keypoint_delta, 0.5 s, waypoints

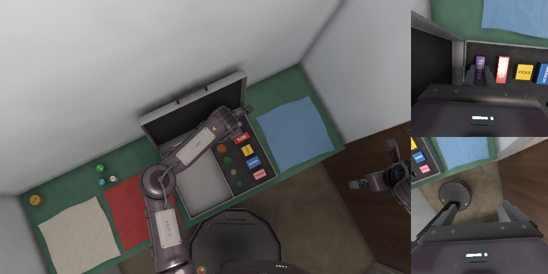R 505 977 43, 0 100 0, 97 0 24, 110. L 117 1244 267, 23 97 12, 44 0 -90, 19. Base. Camera 2110, 0 98 18, 100 0 0

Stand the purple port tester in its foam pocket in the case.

R500500500 L500503500507501486494501513 B500500500
